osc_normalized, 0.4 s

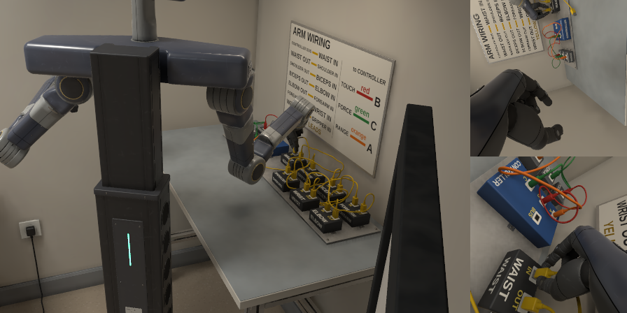R 552 -396 874, 15 -26 -96, 89 46 2, 4, tips 15 31 125, 16 56 126, 7 45 62, -10 43 56, -22 42 51. L 457 241 1053, 85 1 -53, -1 100 0, 20, tips 15 -23 124, 15 -71 126, 6 -44 74, -10 -41 66, -21 -39 60. Base. Camera -1164 -378 1637, 90 11 -43, 13 -99 3

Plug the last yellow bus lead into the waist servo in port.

[-0.005, -0.003, -0.003, 0.067, -0.117, 0.001, 1.00, 0.013, 0.107, -0.069, 0.030, -0.097, -0.076, 0.000, 0.000, 0.007, 0.000, 0.000, 0.000, 0.000, 0.000, 0.000, 0.000, 0.000, 0.000, 0.000, 0.000, 0.000, 0.59, 0.000, 0.000, 0.000, 0.000, 0.000, 0.000, 0.000, 0.000, 0.000, 0.000, 0.000, 0.000, 0.000, 0.000, 0.000, 0.000, 0.000, 0.000]
